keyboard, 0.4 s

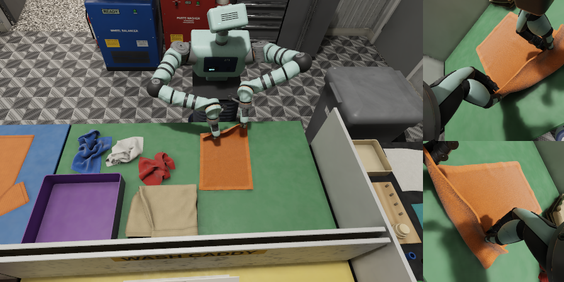R 67 1098 825, -13 91 39, 29 41 -86, 0, tips 12 33 105, 16 42 105, 4 41 106. L 209 1057 866, -3 98 21, -14 -21 97, 0, tips 13 -33 103, 18 -45 104, 4 -46 104. Base. Camera 1953, 4 81 58, 100 -5 0

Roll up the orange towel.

R> a2 r3 w3 k1 e1 L> d1 f2 e1 x1
